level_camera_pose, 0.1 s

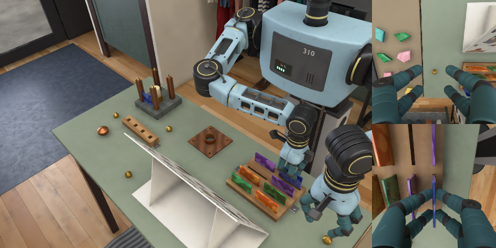R 254 819 638, 0 100 0, 74 0 67, 0, tips 19 -7 130, 19 8 131, -19 8 131, -19 -7 131. L 241 644 368, 0 100 0, -67 0 74, 34, tips 19 25 131, 19 -25 131, -19 -25 131, -19 25 131. Base. Camera 895, -6 67 74, 100 10 0
R563705410500600500574500567000t500500500i500500500m500500500r500500500 L560661342500600500433500574034t500500500i500500500m500500500r500500500 B500500500

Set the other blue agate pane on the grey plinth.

R563697410500600500574500567000t500515493i500475485m500477487r500523486 Lr500501500
